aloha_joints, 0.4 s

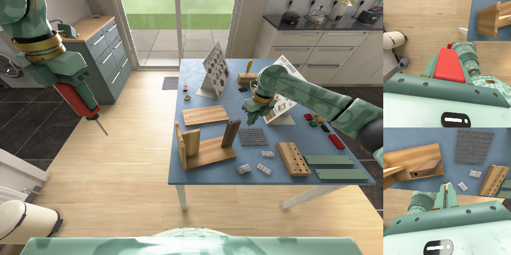R joints 71 38 -73 80 108 -109 54, 526 -257 250, 0 0 -100, 33 -94 0, 6. L joints 122 58 -105 113 146 -116 78, 401 283 468, 1 2 -100, -24 -97 -2, 42. Torso joints 458. Base. Head 0 50. Camera 109 0 711, 64 0 -77, 0 -100 0
[2.136, 1.012, -1.827, 1.964, 2.550, -2.028, 1.366, 0.38, 1.236, 0.672, -1.276, 1.388, 1.880, -1.903, 0.949, 0.05, 0.458, 0.000, 0.000, 0.000, -0.001, 0.874]

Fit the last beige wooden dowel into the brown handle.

[2.139, 1.011, -1.827, 1.963, 2.553, -2.030, 1.368, 0.29, 1.304, 0.497, -1.283, 1.299, 1.923, -1.987, 0.802, 0.00, 0.458, 0.000, 0.000, 0.000, -0.002, 0.874]
